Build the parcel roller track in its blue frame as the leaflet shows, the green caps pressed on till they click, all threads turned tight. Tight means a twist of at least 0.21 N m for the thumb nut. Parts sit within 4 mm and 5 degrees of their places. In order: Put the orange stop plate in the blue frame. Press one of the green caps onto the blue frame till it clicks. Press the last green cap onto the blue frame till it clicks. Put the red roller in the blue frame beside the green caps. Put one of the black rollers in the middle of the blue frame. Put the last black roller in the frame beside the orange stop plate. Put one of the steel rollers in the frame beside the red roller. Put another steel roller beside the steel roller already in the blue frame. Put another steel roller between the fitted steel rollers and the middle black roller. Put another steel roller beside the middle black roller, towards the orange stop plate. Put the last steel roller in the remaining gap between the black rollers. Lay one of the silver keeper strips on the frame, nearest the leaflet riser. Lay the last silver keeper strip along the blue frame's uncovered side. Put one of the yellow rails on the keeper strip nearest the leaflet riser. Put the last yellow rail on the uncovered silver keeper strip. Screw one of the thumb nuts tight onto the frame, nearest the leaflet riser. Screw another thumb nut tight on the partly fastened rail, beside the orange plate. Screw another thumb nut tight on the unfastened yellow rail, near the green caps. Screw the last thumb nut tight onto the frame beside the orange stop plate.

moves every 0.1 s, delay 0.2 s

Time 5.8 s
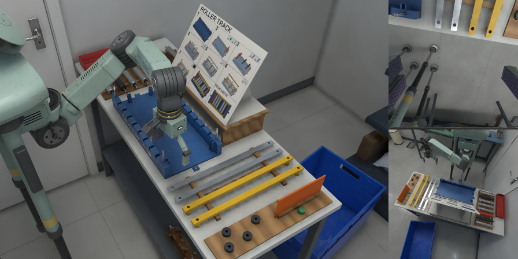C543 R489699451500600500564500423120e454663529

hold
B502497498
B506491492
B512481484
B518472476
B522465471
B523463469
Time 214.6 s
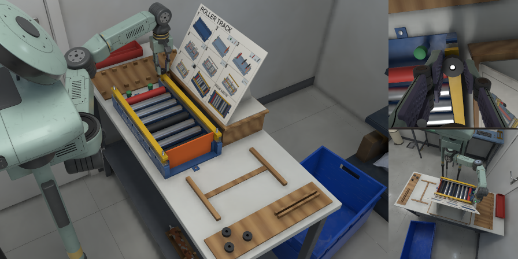C543 R474731602500600500595500531028e407689544

R500500500500557500500
R499500500500554500500
R499500500500535500500
hold
hold
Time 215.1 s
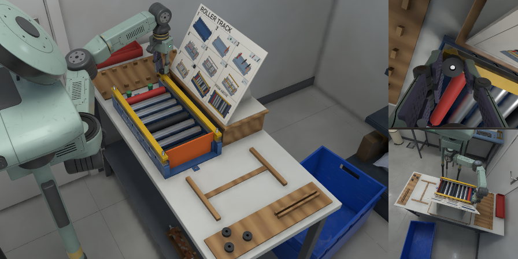C543 R474731602500600500578500438028e407690545

hold
R500500500500477500510
R500500500500454500506
R500499500500442500500
R500498500500442500500
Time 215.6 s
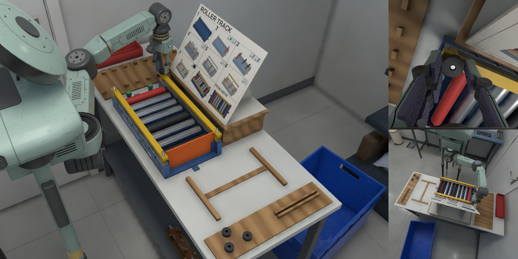C543 R474731602500600500587500451032e407690545

R500497500500441500500
R500498500501442500500
R500499500501442500500e500499500
R500499500500442500500
R500500500500441500500
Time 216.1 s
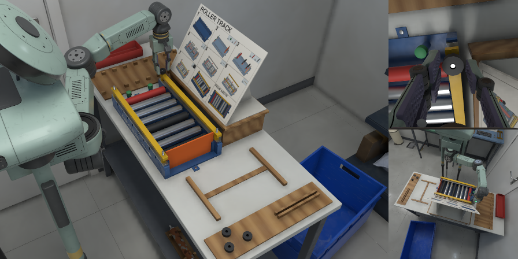C543 R474730602500600500587500550034e407688544

R500500500500442500500
R500500500500442500500
R500500500500441500500
R500500500501441500500
R500500500501442500500
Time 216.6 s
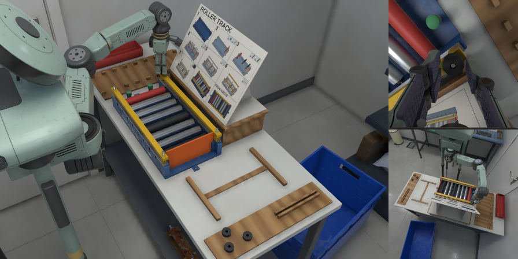C543 R474730602499600500501500600034e408687544

R500500500500442500500
R500500500500441500500
R500500500500442500500
R500500500500442500500
R500499500501442500500
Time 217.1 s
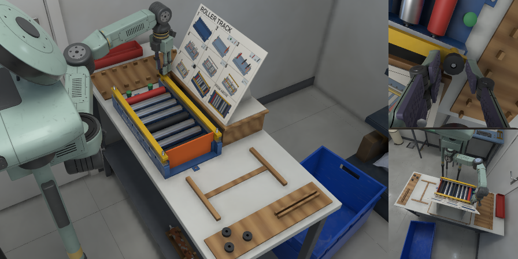C543 R474730602499600500414500550034e408684543

R500499500501442500500
R500500500500443500500
R500500500500443499500
R500500500500442500500
R499500500500441500500
